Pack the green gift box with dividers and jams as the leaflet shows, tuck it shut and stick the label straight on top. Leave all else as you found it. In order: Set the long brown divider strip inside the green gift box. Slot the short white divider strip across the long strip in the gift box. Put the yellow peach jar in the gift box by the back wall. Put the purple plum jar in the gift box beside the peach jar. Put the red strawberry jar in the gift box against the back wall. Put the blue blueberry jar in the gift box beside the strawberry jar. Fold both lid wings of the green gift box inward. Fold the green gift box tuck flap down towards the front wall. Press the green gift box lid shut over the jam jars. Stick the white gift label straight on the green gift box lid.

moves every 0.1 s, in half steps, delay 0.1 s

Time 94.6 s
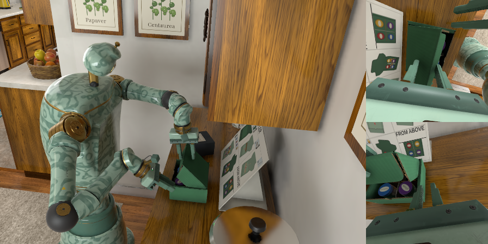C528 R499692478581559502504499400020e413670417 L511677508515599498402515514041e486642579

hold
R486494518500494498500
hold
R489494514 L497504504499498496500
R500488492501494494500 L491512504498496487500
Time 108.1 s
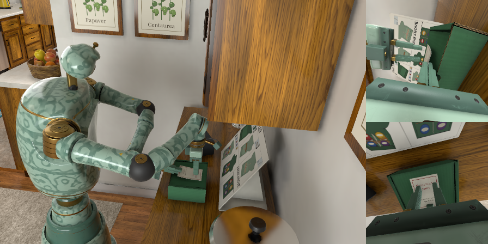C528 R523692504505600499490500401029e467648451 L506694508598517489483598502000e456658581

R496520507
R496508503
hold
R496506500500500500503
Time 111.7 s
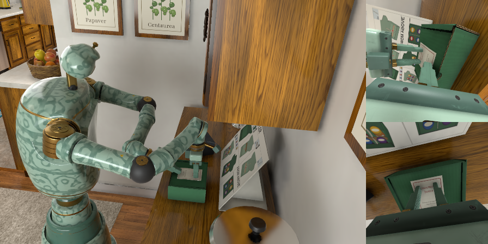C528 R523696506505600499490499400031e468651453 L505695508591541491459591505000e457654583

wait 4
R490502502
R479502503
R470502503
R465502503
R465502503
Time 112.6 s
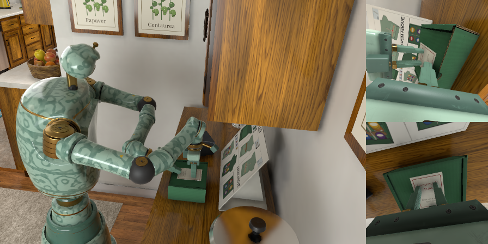C528 R520696506505600499490499400031e467651451 L505695508591541491459591505000e457654583

R465502503
R466502501 L495506502
R468502502
R475502501
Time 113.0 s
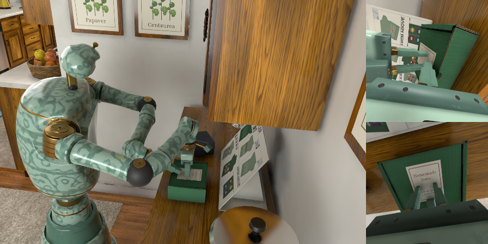C528 R514697507506600499490500400031e466651448 L505695508591541491459591505000e457654583

R485502499 L496504500
hold
R496500500
hold
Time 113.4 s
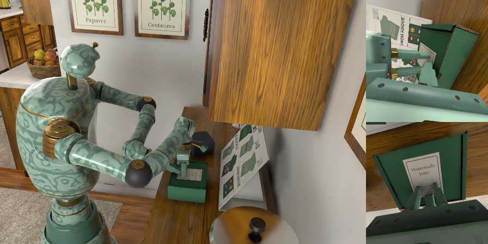C528 R511697507505600499490500400031e465650446 L505695508591541491459591505000e457654583

R509490500 L495492502
R532472498 L495472502
R545458484501502498503 L498456517499500502511
R545452462 L500454547
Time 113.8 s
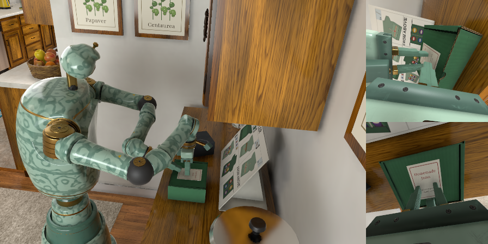C528 R516693506505600499490500401031e466649448 L505691509590542491458591505000e457653584

R531456433501500498506 L502462574500500500515e507464577
R509468409 L505474591e503468590
R494474393500500500506 L505478600500498500515e496474600
R490478393 L506482603e488478603
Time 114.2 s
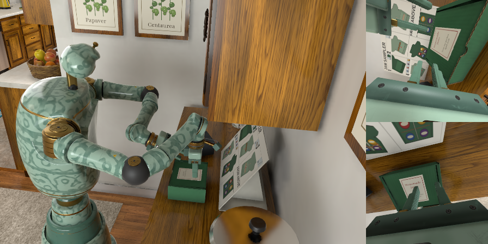C528 R521685490505600500490500401046e464644442 L507684525590542490458591505038e458646598

R491480400498500499504 L506482597502498501510e482478591
R491484413 L504486584e479482579
R492488438 L500492555e484490557
R493494472500500500500 L499498524e492498525
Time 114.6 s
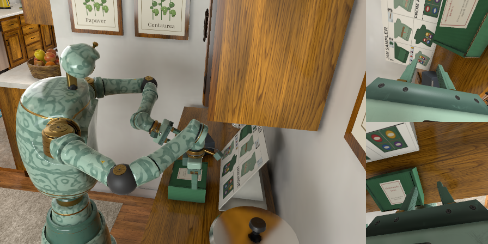C528 R519681470505600499490500401050e457643429 L509679544590542491458591505050e455641618

R496498494 L497502505e499502502
hold
hold
hold
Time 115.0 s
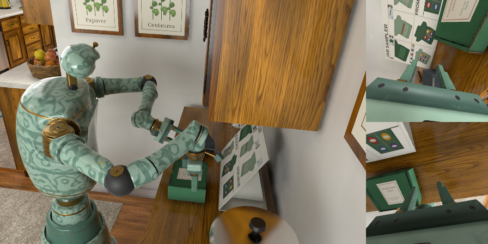C528 R519681468505600500490500401050e455643427 L509680546590542491458591505050e454640621

hold
hold
hold
hold
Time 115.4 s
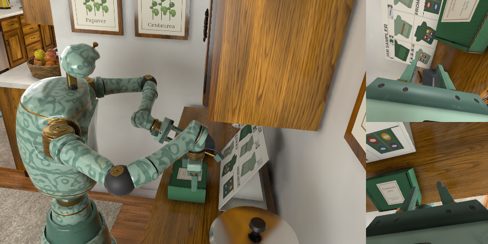C528 R519681468505600499490500401050e455642427 L509680546590542491458591505050e454640621

hold
hold
hold
hold
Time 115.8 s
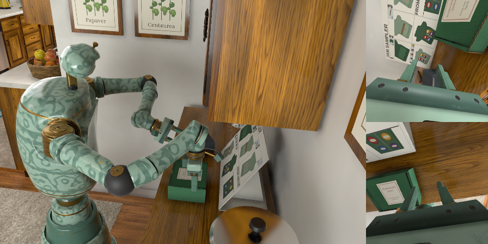C528 R519681468505600499490500401050e455642427 L509680546590542491458591505050e454640621

done
